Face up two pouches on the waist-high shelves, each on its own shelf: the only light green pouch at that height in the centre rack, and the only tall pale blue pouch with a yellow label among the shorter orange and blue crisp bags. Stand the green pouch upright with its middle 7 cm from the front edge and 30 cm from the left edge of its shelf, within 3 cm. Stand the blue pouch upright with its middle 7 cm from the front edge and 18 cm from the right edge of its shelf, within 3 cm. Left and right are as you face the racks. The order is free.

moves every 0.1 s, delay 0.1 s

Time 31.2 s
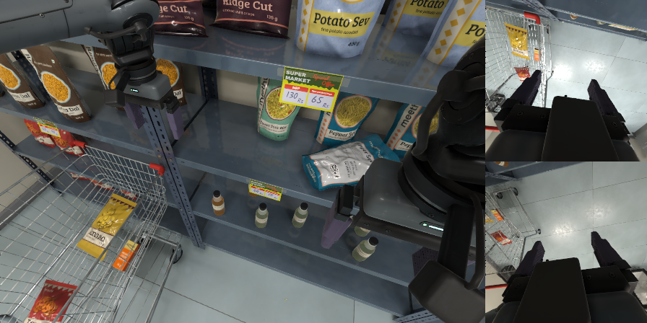C549 R538572276500600500594500466094e566490197 L451589351500600500594500467094e414518286 E520549

hold
L501501500
L503505499499502498500
L505511498498505495500
L509517497497507491500
L513522494496509488500
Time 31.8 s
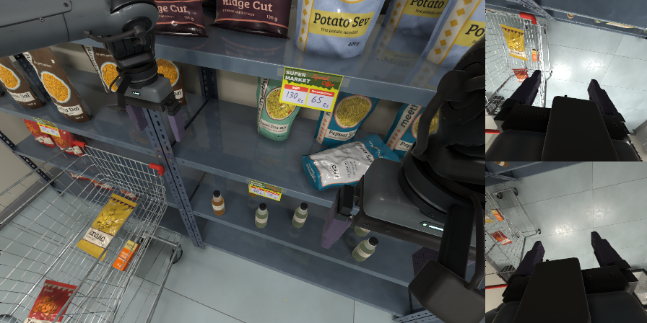C549 R538572276500600500594500467094e566490197 L453593351505600498592494462094e410521287 E520549

L515525492496511485500
L517525491497512482500e467531507
L518522490498512479500e463535505
L517517489499511477500e461536500
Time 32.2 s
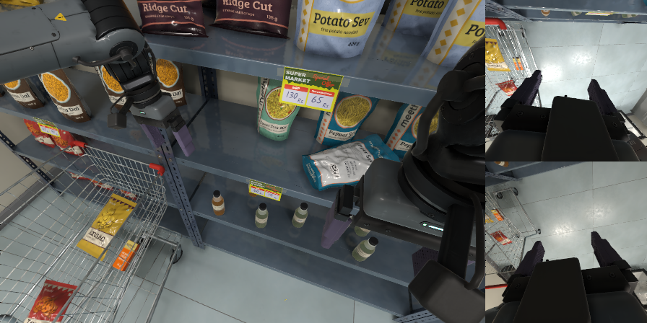C549 R538572276500600500594500467094e566490197 L459602348525596491582474450094e401529290 E520549

L515510489501511475500e459538495
L512504490503509475500e460538491
L507498492505507475500e461537486
L502492494507505476500e461535481
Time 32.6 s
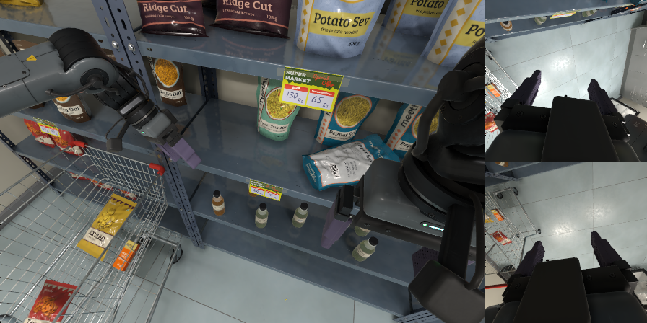C549 R538572276500600500594500467094e566490197 L466607343555582486559449437094e384545288 E520549

L496488495509503479500e465531478
L493486497509501482500e469526477
L491486498509500484500e475522477
L490487498508500487500e481519480
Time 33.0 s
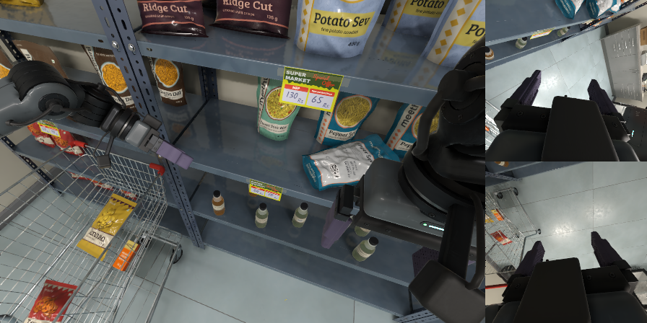C549 R538572276500600500594500467094e566490197 L465603341578562491538442428094e369559279 E520549

L490489498506500491500
L493492499505499494500
L496495500503499496500
hold
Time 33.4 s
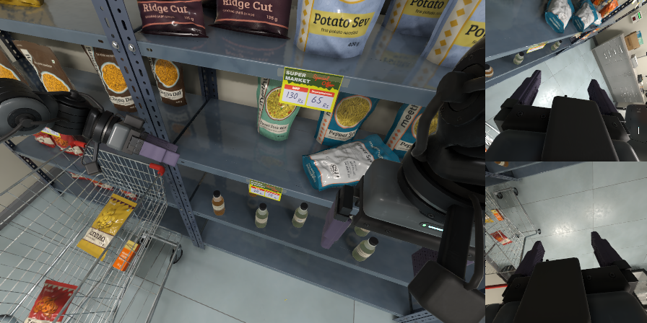C549 R538572276500600500594500467094e566490197 L461598340586550498530446422094e362565271 E520549

hold
L500500500
hold
hold
L499499500501500499500
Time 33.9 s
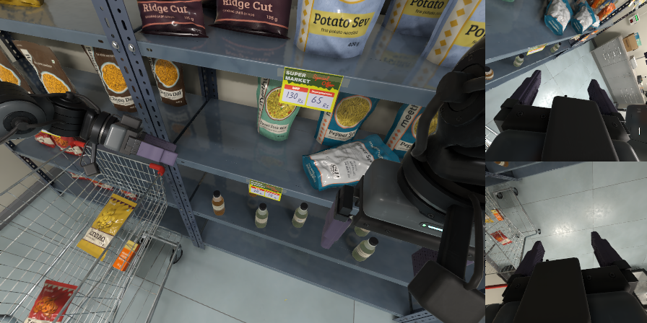C549 R538572276500600500594500467094e566490197 L460598340587549498530446422094e362566271 E520549

L496499499502500498500
L492499498502499497500
L488498497504498495500
L484496495506498493500
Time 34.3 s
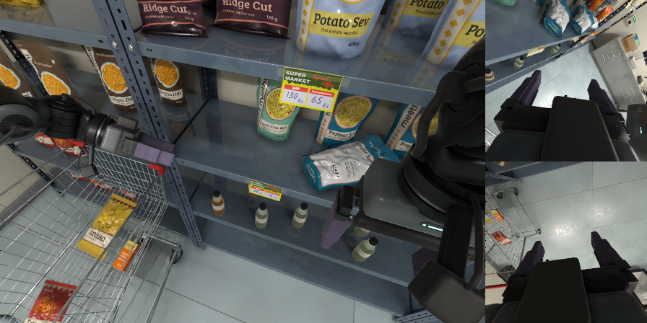C549 R538572276500600500594500467094e566490197 L458597339588547500529446421094e360567269 E520549

L480495493507497491500
L476493491509496490500
L473492489511495491500
L470489487512494491500
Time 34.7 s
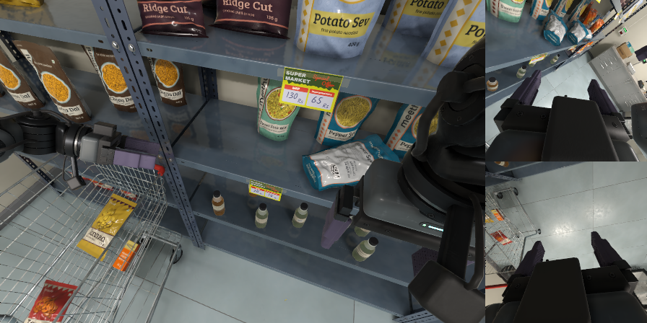C549 R538572276500600500594500467094e566490197 L450595336593535509526453416094e353572256 E520549

L468487486513494491500e487508452
L467486483514493492500e489503449
L468484480514492494500e492503448
L470482479514492495500e497501447
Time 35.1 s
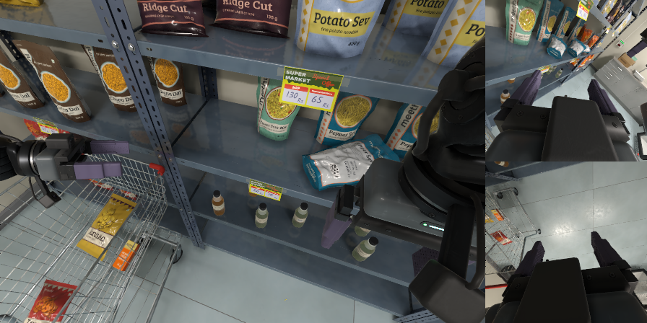C549 R538572276500600500594500467094e566490197 L434588329595518526531469410094e347576229 E520549

L472483479514493496500e500498451
L475482478514493497500e502496454
L478483479512493498500e504495458
L482485481511494499500e506495464
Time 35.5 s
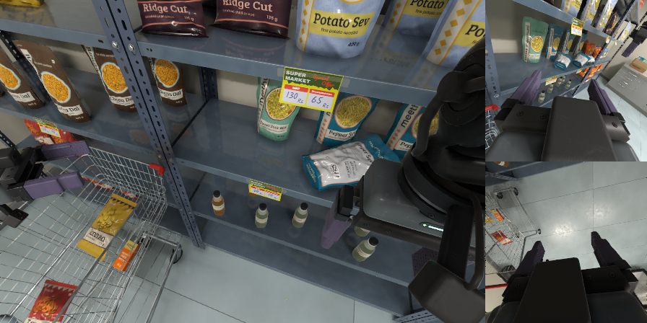C549 R538572276500600500594500467094e566490197 L423581320592507539539485409094e347575212 E520549

L487486483510495500500e506493470
L490489487507496500500e506494476
L493493491505497500500e504497483
L497496494
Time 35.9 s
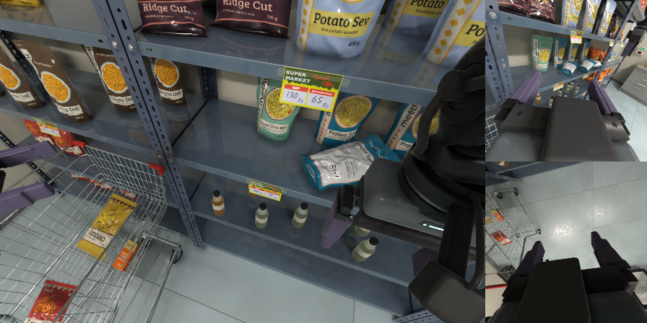C549 R538572276500600500594500467094e566490197 L416575312588501547547498412094e350572197 E520549

L499498498501500500500
hold
hold
hold
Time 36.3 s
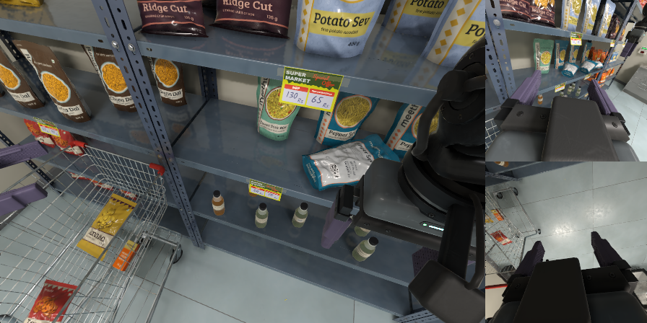C549 R538572276500600500594500467094e566490197 L416574311588500548548500412094e351572196 E520549

B502499497
B507495487
B514490472
B521485457
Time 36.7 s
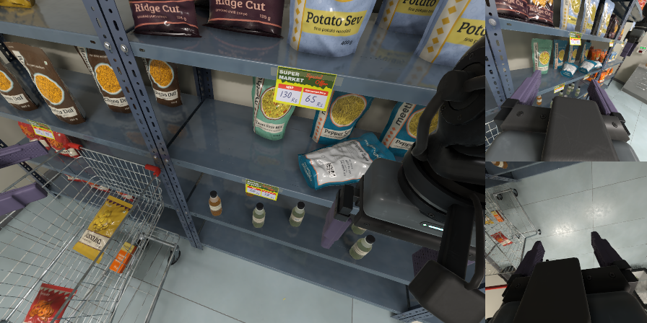C549 R538572276500600500594500467094e566490197 L416574311588500548548500412094e351572196 E520549

B527480445
B531477436
B533475432
B534474431
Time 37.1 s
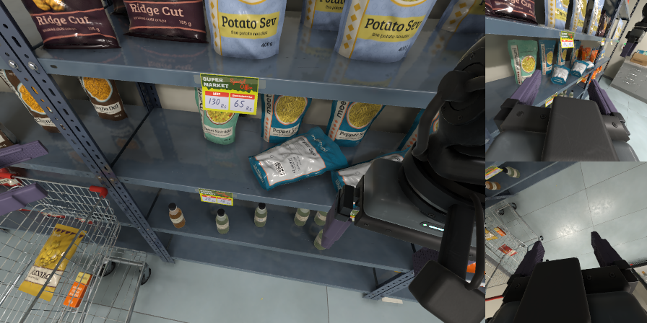C549 R538572276500600500594500466094e564490198 L416574311588500547547500412094e349572191 E520549

B532475434
B529479441
B524483452
B517487465
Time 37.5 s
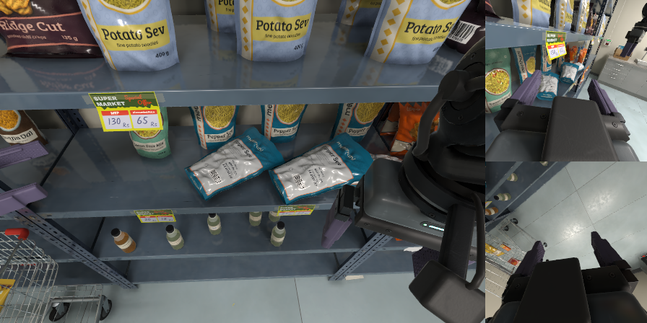C549 R538572276500600500594500467094e566490197 L416574311588500547547500412094e350572196 E520549

B509493480
hold
hold
hold
